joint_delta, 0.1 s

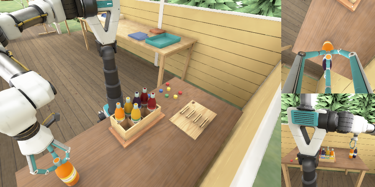R joints 82 59 -95 81 87 -77 15, 604 -484 206, 0 0 -100, 99 13 0, 18, tips 0 -15 199, 13 8 199, -14 8 199. Torso joints 487. Base. Camera 937 -350 721, -62 44 -66, 57 82 2

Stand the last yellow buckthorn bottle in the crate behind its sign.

R533513503589499463574485t500516494i478487490m521488491 T501 B500500500
